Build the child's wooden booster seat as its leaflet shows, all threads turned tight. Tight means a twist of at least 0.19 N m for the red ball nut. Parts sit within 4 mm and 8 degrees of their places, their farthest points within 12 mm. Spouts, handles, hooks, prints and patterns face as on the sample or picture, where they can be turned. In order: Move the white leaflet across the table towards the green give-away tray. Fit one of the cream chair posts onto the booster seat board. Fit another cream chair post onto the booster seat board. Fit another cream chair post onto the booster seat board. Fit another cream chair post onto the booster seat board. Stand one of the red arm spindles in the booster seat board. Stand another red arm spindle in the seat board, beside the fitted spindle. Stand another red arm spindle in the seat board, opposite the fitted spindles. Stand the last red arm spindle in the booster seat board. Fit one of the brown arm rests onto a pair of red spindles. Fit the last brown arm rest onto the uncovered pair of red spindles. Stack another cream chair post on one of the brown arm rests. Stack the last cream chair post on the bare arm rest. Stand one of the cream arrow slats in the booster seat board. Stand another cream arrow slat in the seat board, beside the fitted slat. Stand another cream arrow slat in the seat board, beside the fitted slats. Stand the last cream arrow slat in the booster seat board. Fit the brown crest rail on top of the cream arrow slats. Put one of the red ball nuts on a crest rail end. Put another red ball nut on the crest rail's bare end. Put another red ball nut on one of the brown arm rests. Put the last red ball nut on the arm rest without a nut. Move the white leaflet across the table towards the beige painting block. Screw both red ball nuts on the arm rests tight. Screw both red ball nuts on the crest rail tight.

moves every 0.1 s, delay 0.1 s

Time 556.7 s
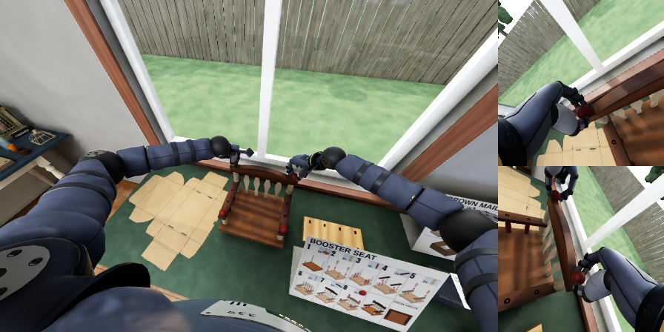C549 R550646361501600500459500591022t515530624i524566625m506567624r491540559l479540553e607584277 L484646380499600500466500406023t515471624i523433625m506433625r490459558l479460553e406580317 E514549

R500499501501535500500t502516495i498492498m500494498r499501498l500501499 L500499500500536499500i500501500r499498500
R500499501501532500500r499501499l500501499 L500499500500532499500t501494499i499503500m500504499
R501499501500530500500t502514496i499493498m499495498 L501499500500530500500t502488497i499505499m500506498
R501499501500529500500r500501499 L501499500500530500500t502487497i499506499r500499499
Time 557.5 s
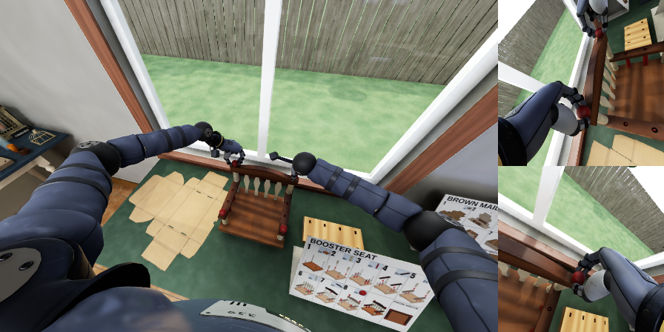C549 R549646361499600500551500586023t515529624i523566625m505567624r490542556l478542551e593593283 L484646381499600500403499478023t515472624i523434625m506434625r490457557l478458551e412579320 E514549

R502500501499539499500 L501500499500540499500t500493498i500502499m501502499
R502500500499530499500t502514496i499494498 L501499499500531499500t500496499i500501500l500500501
R502500500500512499500t501507498i500497499m500498499 L502499499500513500500t500498500m500501500
R502499499500491500500t501500500i500501500m500501500e509496499 L502499499500493501500t501500500i499500500m499500500l501500500
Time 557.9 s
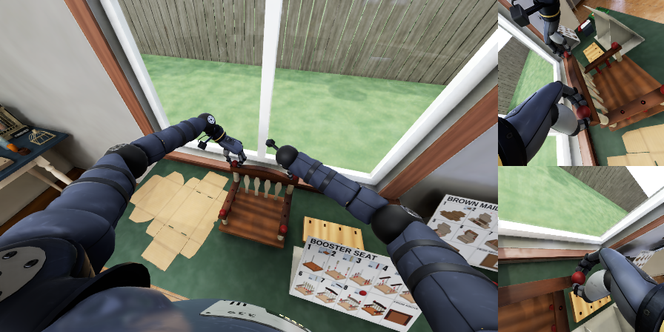C549 R549646361500600500584500554023t514529624i523566625m505566624r490543556l478542551e582595286 L484646380501600500403501526024t515472624i524433625m506433625r490457556l478458551e424581324 E514549

R502499499499473500500t501498500i500502500m500502500 L501500498500475501500t500501500i500498500m499498500l500500499
R502500499498459499500i500503500m500502500 L500500499500462501500t500501500i500497500m500496500
R501501498499455499500i500501500 L500500499500459500500t500501500i500497500m500497500e465492487
R501501498499459500500m500499500 L500500499500463499500i500499500
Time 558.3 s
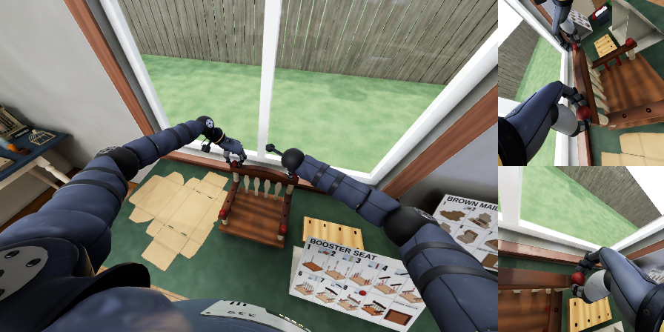C549 R549646362500600501560499580027t516526624i523568625m505568624r490543556l478542551e591594283 L484646381499600500400499494028t515475625i523432625m506432625r490457556l478458551e415582320 E514549

R502501499499463500500m500499500e528487488 L500499499500466499500t500502500r500501502l501500501
R502501500499464500500t500499500r500499501l500500501 L500500500500467500500t500501500r500503503l501501504e488495495
R501500500499464500500 L500500500499468500500r500502506l501503504
R501500500499465501500r500500501 L500501499499468500500i500499500m501500500r500500504l500501504
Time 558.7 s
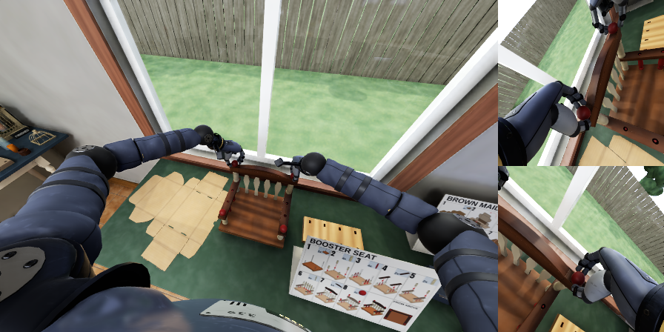C549 R549646361501600500499500600027t515526624i523568625m505568624r490542556l478542551e605587277 L484646380499600500420500439031t515476625i523431625m506430625r490459559l478459553e405578317 E514549

R501501499499466501500m500501500r500500502l500499501e512481500 L500500500500468500500r500500503
R501500499500466500500t500499500i500501500l501499502 L500499501501468500500r500500502l500500502
R501500500500466500500m501500500l500500501 L500500501501468500500r500500502
R501500500500467500500l500500501 L500500501500468500500r500500502l500500502
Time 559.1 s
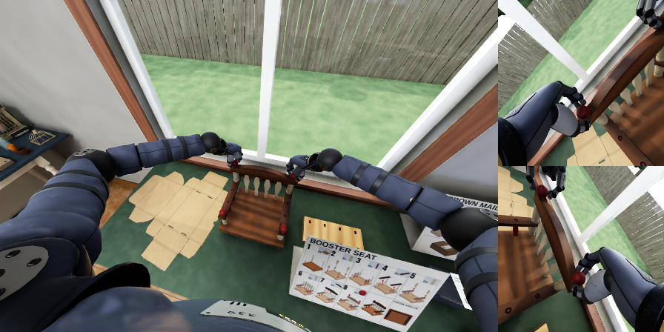C549 R549646361501600500449500586029t515525624i523569625m505569624r490542558l478541553e608580278 L484646380500600500457500409031t515476625i523430625m507430625r490460563l478460556e407582316 E514549

R501500501500467500500 L500500500500469500500r500500502
R500500501499466500500 L500500500500469500500r500500502l501500502
R499500500499463500500 L500500500500467500500
R499500499500459501500 L500500500500463500500r500500501e529510508
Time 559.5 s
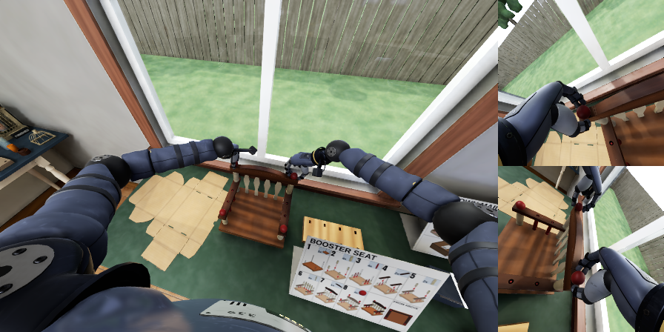C549 R550646362501600500417501556030t515524624i523569625m506569624r490542559l478541554e604581281 L484646380500600500498500400031t515476625i523430625m507430625r490459565l478460558e412586317 E514549

R499500499500458501500r500499501 L500501500499459500500l500501501
R499499500500464500500r500499502l501500501 L501500501499456500500
R500499500500474500500t500503501i500497501m500497501r500499507l501498506 L501501500500456501500t500496499i500504500m500504500
R501500500501487500500 L500500499500464501500t501492498i500502499m500503499e536504506
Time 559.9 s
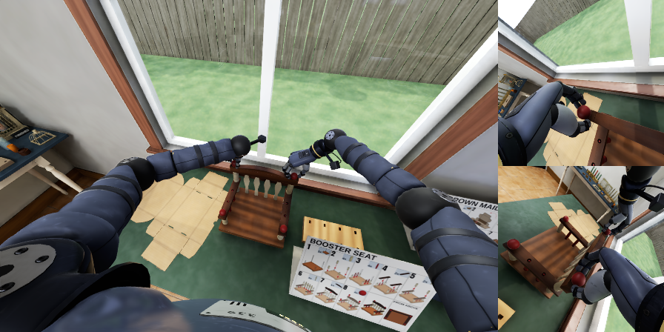C549 R549646361500600500400500495030t515524624i523569625m506569624r490541560l478541554e586581292 L484646380501600500563500422031t515476625i523430625m507430625r490460566l478461560e431592321 E514549

R501500499500498499500t500500501i500501500m500501500 L500500499499478500500t502479494i499509498m499509497r500500498l501499498
R500500499500509499500t501509498i500498499m500498499r500500501l500501500 L500499499500498500500t501495499i500502500m500502499r500501500l501500500
R500500500500520499500t500502500i500499500m500499500r500500501l500500501 L500499500500517501500t502485496i499508499m500507498r500500498l500500498
R500500499500532499500t500504499i500499500m500499500e538504478 L499499500500533500500t503474490i499514496m500513495r500500497l500500497
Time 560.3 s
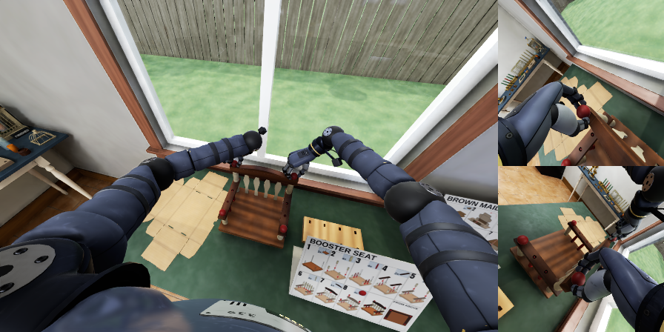C549 R549646361500600500400500494027t515526625i523568625m506568625r490540566l479539559e587581291 L484646380500600500580500439023t515471624i523433625m506434624r490460565l479461558e435592321 E514549

R500499499501540500500t501510497i499496499m500496498r500500498l500500499 L499499500500543500500t503471488i498515495m499514494l501500497
R500500499501541501500t502518495i499493498m500493497r500500497l501500497 L500499500500543500500t502473490i498513496m499513495r500500497l501499498e460488493
R500500500501539501500t502515496 L500499500500540500500t501478493i498511497m500510497r500500497l501499498
R499499500500536500500r500500497l501501497 L500499500500538499500t501482495i499509498m500508498l500500498
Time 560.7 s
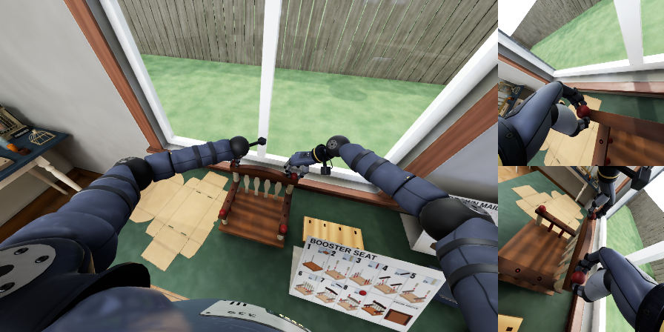C549 R550646361501600500415501553023t515529624i524567625m506567625r490540564l479539558e605581280 L484646380499600500528500404021t516471624i523434625m505435624r490460562l479460556e417588319 E514549

R499499499500534500500i499493498r500500497 L500499500500536499500t500486496i500506498m500506498r500500497l500500498
R499499500500533501500t501513496l500500498 L500499500500535499500t500492498i500504499m500504499r500499497l500500498e477486495
R499499500500534501500t502512497i499494499m500494498r500500497l500500498 L500499500500536500500t500495498i500502499m501503499l500499498
R500499500500535500500t502512497i499495499l500500498 L501499499500537500500t500496500m501502500e486483499
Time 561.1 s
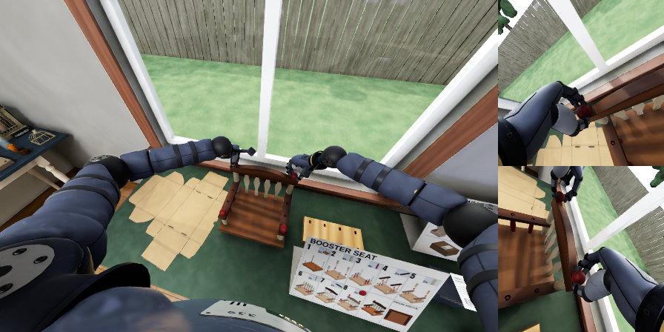C549 R550646361501600499447501585023t515529624i524567625m506567625r490540561l479540555e608579278 L484646380500600500479500402022t515471624i524434625m506435625r490460559l479460553e409584317 E514549

R500499500501536500500t502511497r500501497l500501498 L501500499500537499500t500497500i499501500m500501500r499499500l500499500
R500499500501534500500t502510497m500495498l500501498 L500500499500534499500t501493499i499503500m500503499l500500501
R500499500500531500500t501509498i499495499r500501498l500501498 L500499499500531500500t501492498l500499500
R500499501500530500500i499496499m500496499 L500499500500531500500t500495499i500502500m500503499r500499500
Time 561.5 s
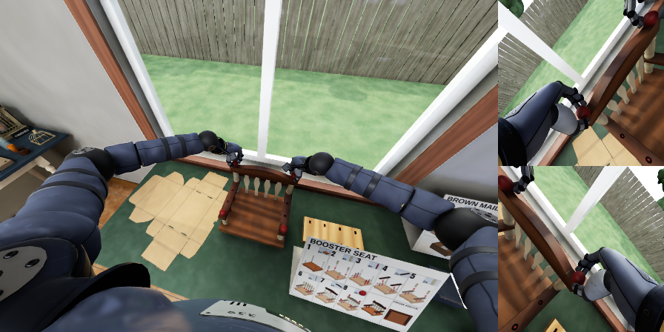C549 R549646361500600500502500600023t515529624i524567625m506567625r490541558l479541552e604586279 L484646380499600500428500431024t515472624i523434625m506434626r490458558l478459553e405577317 E514549

R500499500500531500500r499501499l500501499 L500500500500532500500t500497499i500501499m500502499l501500500
R500499500500531499500r499501499 L501499499500532500500t500498499r500500502l501501502
R501499500500532499500t501508498 L501499499500534500500m500501500r500501503
R501499500500537500500t501507498i500496499r500501499 L501500500500539500500t500497499i500501500m500502499r500501503l500501503
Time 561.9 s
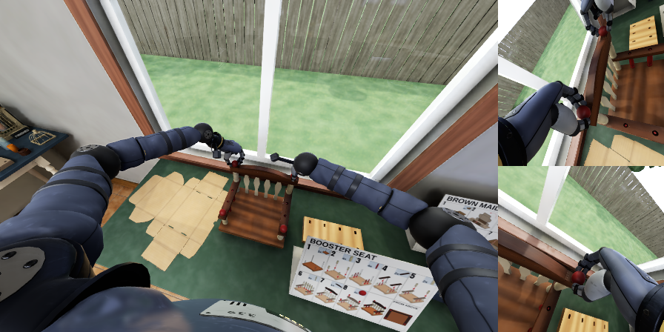C549 R549646361500600500546500589024t515529624i523567625m506567625r490542556l478542551e595590283 L484646380499600500404499472025t515473624i524434625m506434625r490458559l479459553e411579319 E514549

R501499500499540500500m500497499e465506516 L501499500500542499500t500492499i500503500m500504499l500501501e536503514
R501499500499533499500t501507499i500497499 L501499499500535499500t500487497i499505499m500506498r500500499l500500499
R501499500500523499500 L501499499500524500500t501485497i499506499m500506498r500499497
R501499499500512500500t503509498i499497499m499496498 L501499499501513501500t500487497i499504499l501499498
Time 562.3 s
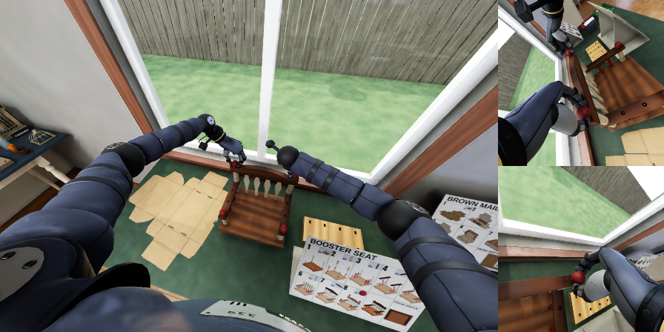C550 R549646361500600500584500554024t514528624i524567625m507567625r490543556l478542551e582592288 L484646380501600500403501526023t515472624i524435625m506435625r490459560l478460554e425580324 E514549

Lt500490497i500503499m500504498r500499497l501499498
Rt504508498m500497499 Lt500493498i500502499m500503499l500499498
L501499499t500495499i500501500m500502499
R500500499500497500500t502506499i500498500m500498500 L501499499500498500500t500497499i499500500m500501499r500500501l501500500
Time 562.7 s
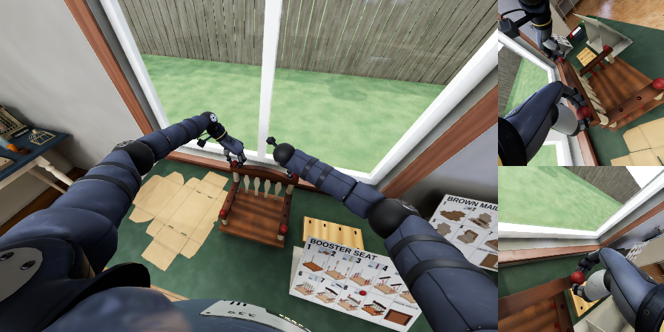C549 R549646361500600500588500548024t515528624i524567625m506566625r490543556l478542551e581593288 L484646380500600500406500533023t515473624i524435625m506435625r490458557l478459552e426580325 E514549

R501499499500489500500t500502500i500499500m500499500 L500499499500490500500t500499500i499500500m500501500r500500501l501500501
R501500500500478500500t500499500i500501500m499501500 L500499499500479500500t500500499i500499500m500499500
R501500500500465500500t499498500i500502500m500503500e533493488 L500500499500467501500t500501500i501498500m500498500e466497488
R501500499500456500500t499498500i500503500 L500500499500460501500t501502500i501497500m500497500
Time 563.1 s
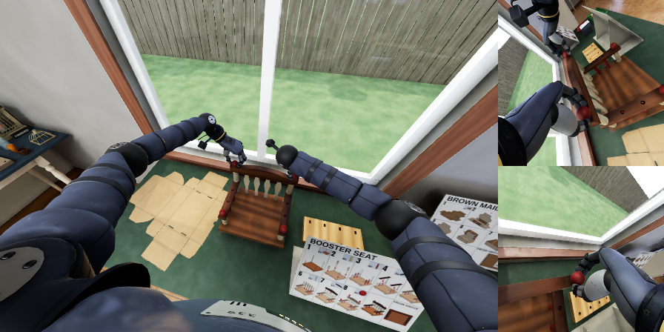C549 R549646361500600500573500568026t515526625i524567625m506567625r490543556l478542551e590591285 L484646380500600500401500511026t514475624i523434625m506434625r490458558l479459553e416580322 E514549

R501499499500457500500i500501500m500501500 L500499499501461500500m500497500
R500500499500463501500e529489487 L501500499501466499500i500499500
R500500499500466501500t500499500r500498503l500500502 L501500500500469499500t500501500l500501501
R500500500500466500500m500501500r500498506l501498505 L500500500499469500500r500500502
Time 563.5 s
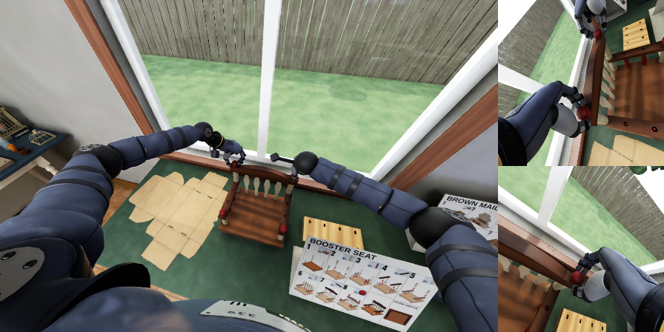C549 R549646362501600500521500598029t515525625i524569625m506569625r490543556l478542551e602587280 L484646380499600501410500457030t515476624i524431625m506431625r490458558l479459553e406576319 E514549

R500500500500466500500i500501500r500498506l500499503e516486494 L499500500499469500500i500499500l501503503
R500500500500466501500r500500503l501498505e514480498 L500500500500469500500r500503504l501502503
R501500500500467501500r500500502l500499504 L500500500500469500500r500503504l501502503
R501500500500468501500r500500502 L500500500501470499500r500502504l500500502
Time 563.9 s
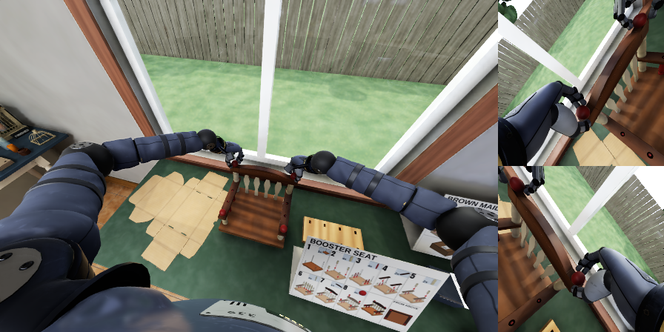C549 R549646361501600500476500597031t515524625i524570625m506570625r490540562l478540555e607581278 L484646380499600500435499424031t515477624i524431625m506430625r490459560l479461555e405575318 E514549

R501500500500469500500r500500502 L500500501501470500500l500500502
R501500501500469500500r500500502l501500501 L500500501500470500500
R500500501500468500500r500500502 L500500501500470500500r500499501l500500501
R500500500500467500500r500500502 L501500500500470500500r500499501l500500501
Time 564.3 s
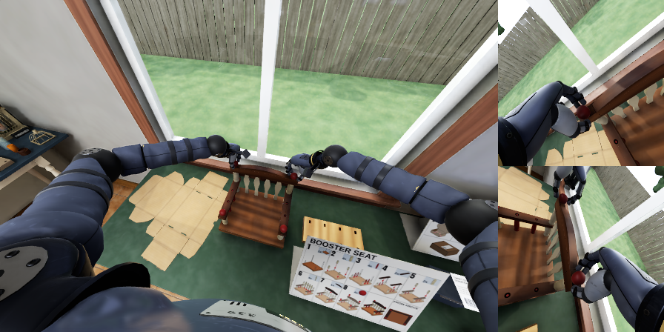C549 R550646362501600500429501571031t515524625i524570625m506570625r490540564l479539559e607579280 L484646380500600500480500402031t515477624i524430625m506430625r490461564l479462558e410582318 E514549

R499499499500465500500 L501499500500469500500r500499501
R499500499499460500500 L500500500499464500500r500500501l500499501
R499500500500457500500 L500500500499460500500
R499500501500463501500 L500501500500456501500e540509509
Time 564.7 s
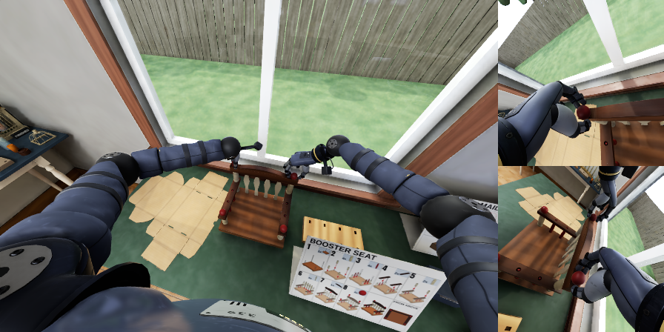C549 R549646362501600500402501522031t515524625i524570625m506570625r490540566l479539559e594582288 L484646381501600500532500405031t515477624i524430625m506430625r490460565l479461559e421587321 E514549

R500500500500473500500t500504499i500497500m501497500 L500501500500455501500t500496500i500503500m500504500
R501500499500486499500t501507499i500498500m500498500 L501500500500463500500t500494499i499502500m500502499
R501499499500497499500t502518496i499493499m500493498r500500497l500500498 L501500499499476500500t501483496i499507499m500507498r500499498l500500498
R501499500500509500500t503529490i498488497m499489496 L500499499500497501500t500499500i500501500m500501500r500500501l501500500
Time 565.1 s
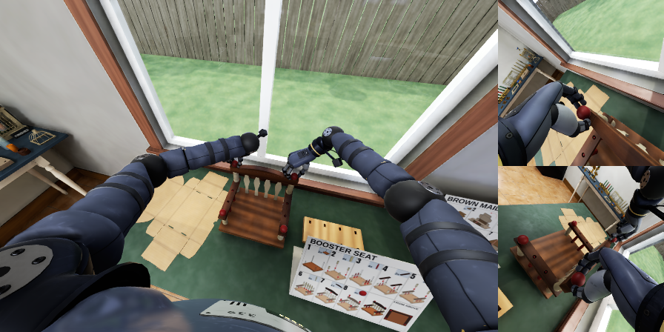C550 R549646361500600500401500489028t515526624i524568625m506568625r490540566l479539559e585580292 L484646380501600501577500436027t515474624i524432625m506433625r490460566l479461559e434590322 E514549

R499499500500521500500t505539481i498482494m499483492r500500497l500500497 L499499499500517501500t502486496i499507498m500508498r500500499l501500499
R499499500501533499500t505536483i498483494r500500497 L499499500500532500500t503471489i498515495m499515494r500500497l500500498e469492498
R498499500501541500500t505535484i498482494m500482493r500500497l501501498 L499500500500541500500t504462482i497520493m499520491r500500497l500500497
R498498500501541500500t504532486i497484495m500484494r500500497l501501498e533496479 L499499500500541500500t504464484i498518494m499518492r500500497
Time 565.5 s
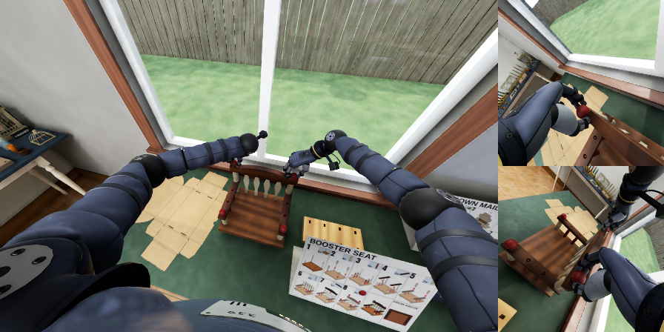C549 R550646361501600500402501518020t515531623i524566625m505567624r490540562l479539556e595582287 L484646380499600500564500423022t516471624i523434625m506434625r490460564l479461558e429589322 E514549

R499498500500537500500t503525491i498488497m500488496r500500497l501501498 L500498500500537499500t503466484r500500497l501499498
R499499500500535501500t503517494i498493498m500492497l500500498 L500498500500535499500t503469487i498516495m501516493l501499498
R499499500500534501500t504513496i498494498m500493498r500501497l500500498e511498491 L500498500500534499500t501475490i498513496m501513495r500500497l500499498e474487494
R499499500500534501500t505512497i498496499m500494498l500500498e504513490 L500498500500534500500t500479492i498510497m501510496r500500497l500500498
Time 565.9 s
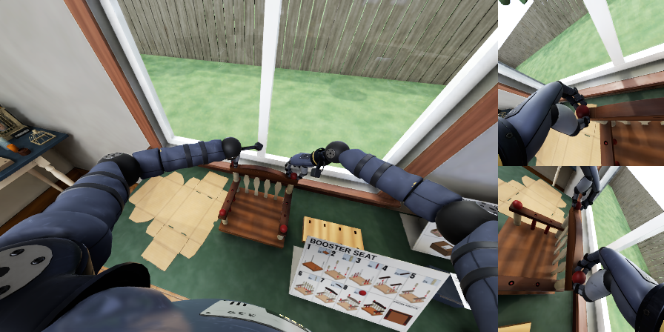C549 R550646361501600500427501569021t512530624i524566625m506567625r490540559l479540554e607580280 L484647380499600500510500401020t516470624i524435625m505435624r491460560l479460555e415585319 E514549

R500499501501535501500t507512497m500493498e497527488 L500498500500534500500t500482494i499508498m500509497l500500498
R501499501501535500500t507517495i499495499m500491497r499501499l500501499e490533489 L501499500500534499500t499486496i499506499m501507498r499499498l500499498
R501499501500535500500t505518494i499494498l500501499 L501499500500533499500t499487497e489483500
R501500501500534500500t505519495i499493498r499501499 L501499499500532500500m501506498l500499499
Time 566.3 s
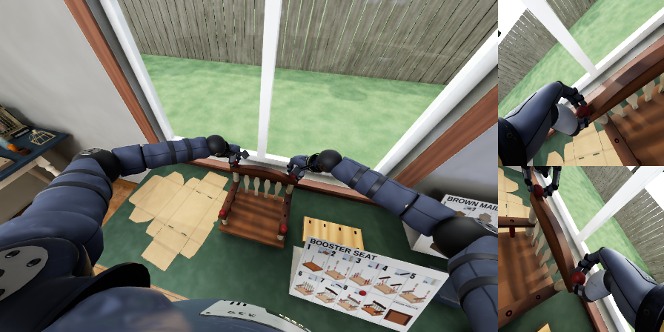C549 R549646361500600500470500595023t513529624i523566625m506567625r490541557l479541552e606589275 L484647380499600500460500409021t516471624i524434625m505435625r490460558l479459552e407579317 E514549

R501500501500533499500t507519495m500490497r500501499l500501499 L501499499500532500500t499488497i499505499r500499499
R502499500500530499500t508520494m499490496r500502499 L501499500500529500500t498489497m500505498
R501500500500525500500t510520494 L501499500500524500500t498491497i500504499r500498499
R499500500500515500500t510518495m500494498r500501500 L501499499500515499500
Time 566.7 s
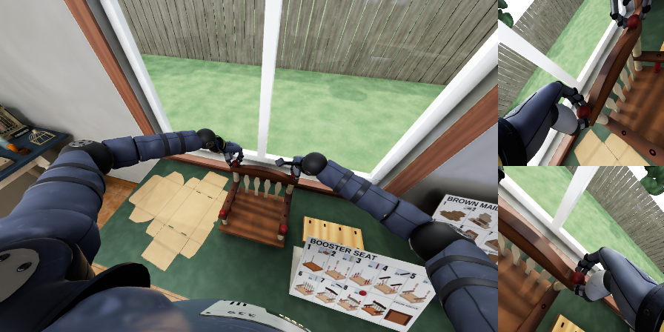C549 R550646361500600500518500598022t511529624i524566625m506565625r490543556l478542551e600595276 L484646380499600500423500436022t516471624i523434625m506434625r490459556l478458551e406574318 E514549

R499500500t510516496i498494499m500496499 Lt497491497i500503499
Rt511515496m500497499 Lt497487496i499504499m500505498
Rt508514496i498495498 Lt498483495i499505498m500507497
Rt506513496i499495498 Lt498481494i499507498m500509497
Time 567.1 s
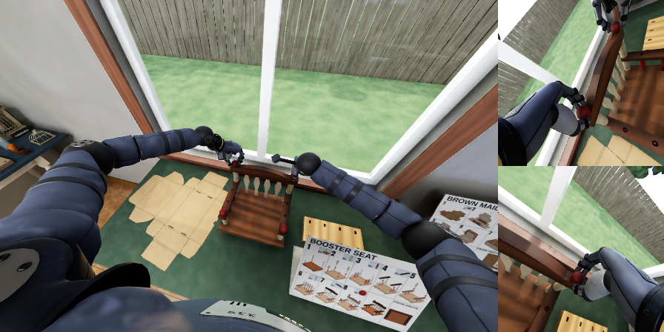C549 R550646361500600501530499595022t514529624i524566625m506565625r490543556l478542551e597597277 L484646380500600500415500447023t516472624i524435625m506434625r490457556l478458551e406574319 E514549

Rt505512497m500497499 Lt498480494
R500501500499495499500t502506499i500497500m500498500 L501499500500495500500t499490497i500504499m500505498
R500501500499485499500t500501500i500500501m500500501 L501499500500485501500t500501500i500499500m500499500
R500501500499476500500t500499500i500501500m500502500 L501499499500476501500t500502500i500498500m500498500
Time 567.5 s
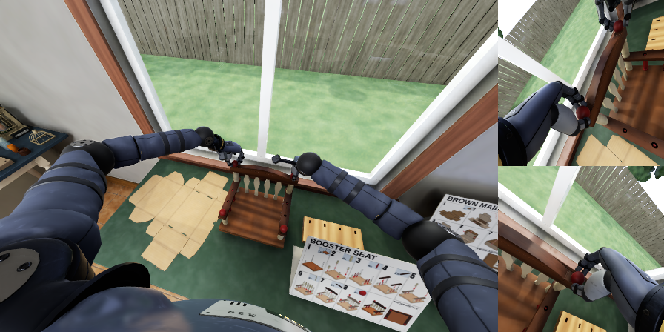C549 R549646362501600501524499597023t516528625i524567625m505566625r490543556l478542551e598596277 L484646380500600500419500441022t516472624i524435625m506434625r490457556l478458551e406574319 E514549

R501501500499470500500t500498500i500503500m500503500 L500499499500470500500t501503500i499496500m500497500
R501501499499466500500t499497500i500504500m500503499 L500500500500467500500
R501501499499465500500i500503500e515481500 L499500500500465500500i500498500
R501501500500464500500t499498500i500501500m500501500r500499502l500499501 L500500501500463500500
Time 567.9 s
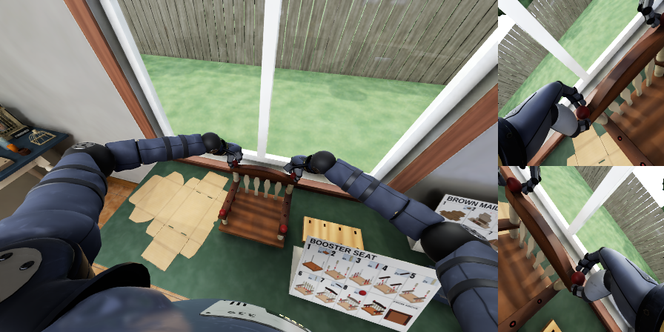C549 R549646361501600500477500597029t516525625i524570625m505569625r490543556l478542551e604593275 L484646380499600500453500412029t516475624i523432625m506431625r490457556l478458551e406576318 E514549

R501501500500464500500i500499500r500498503l500498504 L500500501500463500500
R501501500499464501500r500496505l501497504 L500501500500463500500r500501501l500501501
R501500501499463500500m501500500r500498506l501498505 L500500500500463500500t499501500r500503503l500502504
R500499501500463500500r500500504l500500503 L500501500500463500500r500502506l500501503
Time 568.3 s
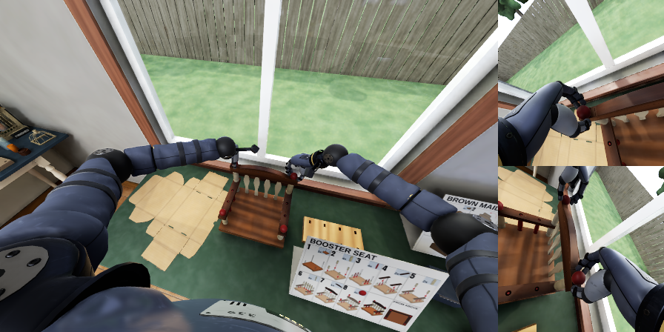C549 R550646362501600499430501572031t515524625i524570625m506570625r490540560l478539554e606586277 L484646380500600500508500400029t516475624i524431625m506431625r490458557l478459552e412582320 E514549

R500499500500460500500r500500502l500500503 L500501500500461500500i500499500l501501506e534509509
R500500500500456500500r500500502 L500501500499457501500m501500500r500500503
R499500500500457501500t500503499i500499500r500500503l501500503 L500500500499458501500t500499500i500500501m501501500r500500505l501501504
R499500500500466501500t501515496i499493498m500494498r500500501l501500501 L500501499499466500500t500492499i500503500m500504499r500500503
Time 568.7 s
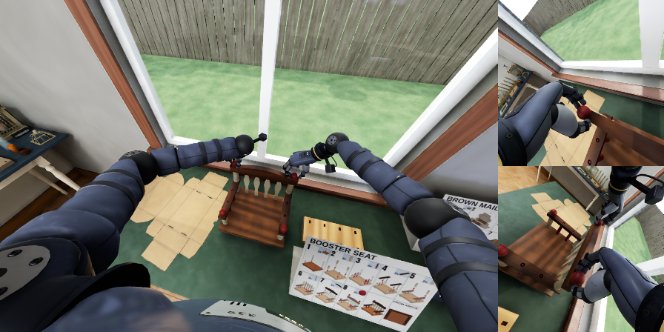C549 R550646362500600500401500517031t515524625i524570625m506570625r490540564l478539558e596586285 L484646381500600501564500423031t515476624i524430625m506431625r490460562l479461558e427587323 E514549

R500500500500481500500t500505500i500495500m500495500r500500502l501500501 L500501499500480500500t500499500i500500501m500501500r500500503
R500499499500502499500t500498500 L500500499500502501500t500498500i500502500m500501500
R499499499500521499500t500510498i500495499m500497499r499500500 L500499499500522501500t502484496i499509498m500508498r500500499l500500499e480493500
R501500499501536499500t502528490i498489496m499491496r500500497l500500498e540507475 L500499500500536500500t503468488i498517495m499515494r500500497l500500497
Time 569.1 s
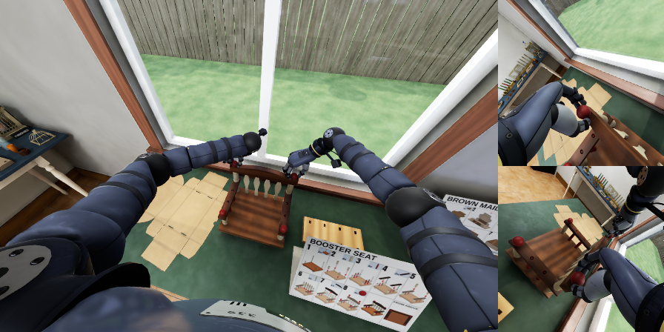C549 R549646362500600499400500508025t515526624i524565625m507566625r490540566l479539559e591585288 L484646380499600500571501429024t515472624i524433625m506433625r490460566l479461559e432588323 E514549

R501500499501543500500t504537484i498485494m499486493 L500499500500543500500t504461482i497520493m499518492
R500499499501543501500t505532486r500500497l501500497 L500499500500543499500t502465484i498517494m500516493r500500497
R499499501500540501500t509530488i497484495m499484494r500500497l501501497 L500498500500540499500t500467485i498519493m500516493r500500497l501499498
R499499501500539501500t512527490i497486496e512508485 L500498500500539499500t498472488i498516495m500514494l501499498
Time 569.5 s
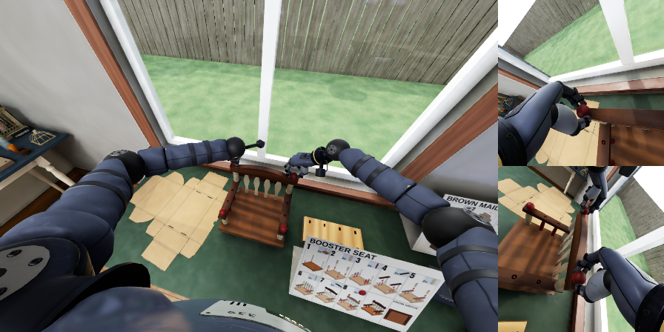C549 R550647361501600500424501565019t508531623i525564624m506567625r490540562l479539556e605586278 L484647381499600500516500401020t520469624i524434625m506435624r490460562l479461556e416584320 E514549

R499499501500540500500t514524491i497489496m500487495r500500497l500500498e501524484 L501498500500540499500t496477491i498514496m500512496r500500497l501499498
R500498502501542500500t515520494i497492498m500489496r500500497l500500498e488536484 L501498499500541500500t494481493i499511497m501509497l500500498e477483496
R501498502501540500500t516513497i497496499m500493498l500500498e482534489 L502499499500539500500t492486495i499509498m501506498r500499497l500500498e484479499
R501498501501537500500t515509498i498498499m499495498r500501497l500501498 L502499499499535499500t490488496i499508498m501505498l500500498
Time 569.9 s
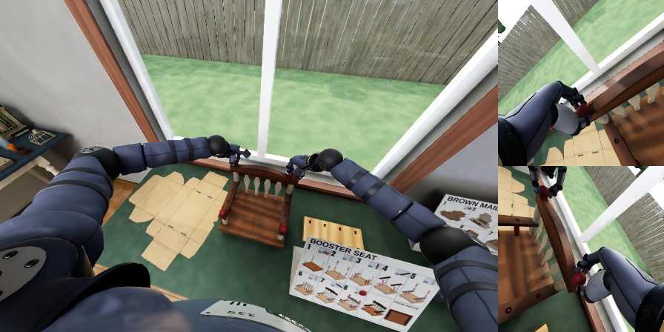C549 R550646361501600500466500594020t507530623i524565625m506565624r490540559l479540554e604595273 L483647380499600500464500407020t521470624i524433625m505436625r490460559l479460554e408579318 E514549

R498499499500534500500t511506499m500499500l500501498 L501498498499533499500t489491497i499506498m501504498l500499498
R496499499500532500500t507503500i499496499m500503501 L498498500500531500500t493492498i501500500m501505498r499499498
R496499500500528500500t505505499i499495499m500502501r499502500l500501500 L498498502501528500500t498493498i500499500m501506498l500499499
R497500500499523500500t505510497i499493498m500498499 L499498502501522499500t500490497i500501500m500506498r500499499l500499499
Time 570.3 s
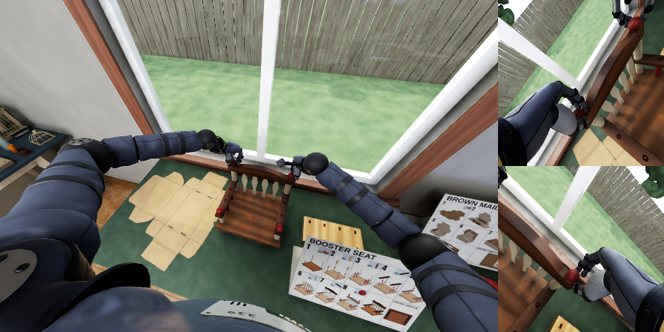C549 R550646362500600501515499599019t515530624i523566625m506564624r490541557l478541552e596603272 L484647380499600500425499434018t512470623i523439624m506435625r490459557l479459551e405573319 E514549

R498501500499513500500t505513496i499492498m500496498 L500499501500512499500t501491498r500498499
R499501499t504513496m500495498r500501499l500500499 Li500502500
Rt503510497 Lt500496499m500502500
Rt500507499i500495499m500499501 Lt502508502i501495501m500496502r500501502l500501502
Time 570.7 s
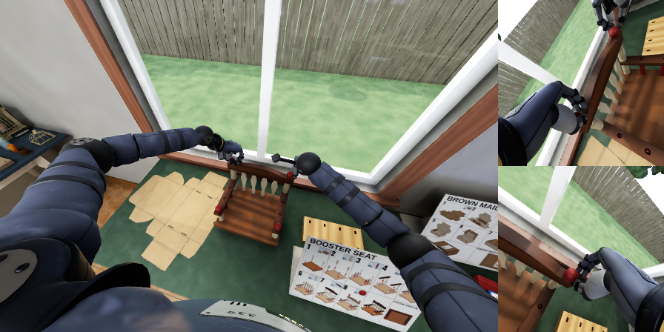C549 R550646362500600501530499595009t516537622i523563625m506560622r490543557l478542552e592605274 L484646380500600500415500447007t514462622i523440624m506440623r490457556l478458551e406573319 E514549

Rt500503500m500501501 Lt502511503r500503508l501502507
Rt500499501i500497500m500502502 Lr500502507
Rt500497501i500497500 L498500500t500503501r500501505
Rt501496501i500498500m500502501r500500501l501500501 L498501500i500499501r500500502l500500502
